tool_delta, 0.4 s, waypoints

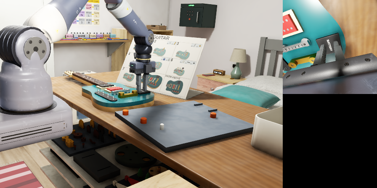R 15 297 1192, 0 100 0, 79 0 62, 24. Base. Camera 354, 1 26 97, 100 -4 0

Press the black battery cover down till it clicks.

R497497500500500500503 B500500500
